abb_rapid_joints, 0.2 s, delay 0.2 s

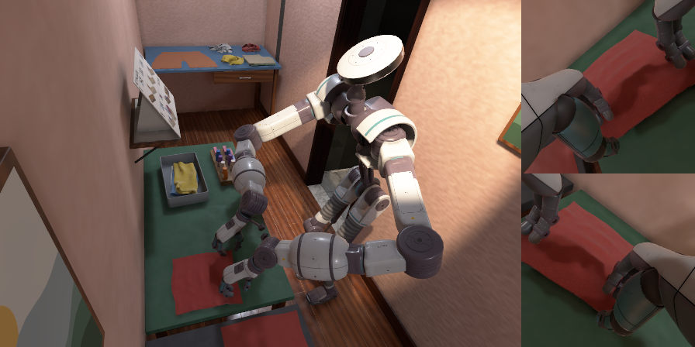R joints 85 6 -86 90 33 -86 81, 673 231 43, -8 0 -100, 100 3 -8, 32, tips 21 32 153, 30 84 155, 6 85 155. L joints 96 71 -97 104 60 -43 37, 683 412 43, -9 2 -100, -98 15 9, 32, tips 21 -32 154, 30 -84 154, 5 -85 155. Torso joints 497. Base. Camera 862 1038 1110, -27 -74 -62, -96 29 7
T_ROB_R: MoveAbsJ [85.1,6.1,-85.7,89.7,32.5,-85.8,81.3], vmax, fine, tool0;
T_ROB_R: g_MoveTo 31.6;
T_ROB_R: Set_thumb [21.5,32.4,153.3];
T_ROB_R: Set_index [29.9,84.1,154.6];
T_ROB_R: Set_middle [5.7,84.8,154.7];
T_ROB_L: MoveAbsJ [95.6,71.1,-97.5,103.7,59.5,-43.1,37.4], vmax, fine, tool0;
T_ROB_L: g_MoveTo 32.2;
T_ROB_L: Set_thumb [20.8,-31.7,153.5];
T_ROB_L: Set_index [29.6,-83.8,154.3];
T_ROB_L: Set_middle [5.3,-84.9,154.7];
Set_torso [497.0];
Set_base [0.0,0.0,0.0];

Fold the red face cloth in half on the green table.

T_ROB_R: MoveAbsJ [86.2,5.1,-85.2,83.6,31.7,-81.3,78.4], vmax, fine, tool0;
T_ROB_R: g_MoveTo 31.4;
T_ROB_R: Set_thumb [21.7,32.7,153.3];
T_ROB_R: Set_index [29.9,83.5,154.1];
T_ROB_R: Set_middle [5.7,83.5,154.8];
T_ROB_L: MoveAbsJ [96.9,66.9,-98.3,97.3,61.0,-40.3,35.8], vmax, fine, tool0;
T_ROB_L: g_MoveTo 31.8;
T_ROB_L: Set_thumb [21.1,-31.9,153.1];
T_ROB_L: Set_index [29.6,-83.9,154.6];
T_ROB_L: Set_middle [5.8,-84.2,155.0];
